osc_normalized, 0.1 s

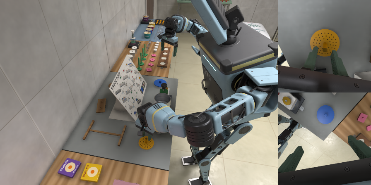R 251 -404 283, 1 -1 -100, 55 -84 1, 110. L 495 161 64, 0 -1 -100, 75 -66 0, 32. Base. Camera 582 783 916, -7 -76 -64, -99 11 -3

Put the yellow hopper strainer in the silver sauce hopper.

[0.000, 0.000, 0.000, 0.000, 0.000, 0.000, -1.00, 0.000, 0.001, -0.063, 0.000, 0.000, 0.000, 0.41, 0.000, 0.000, 0.000]
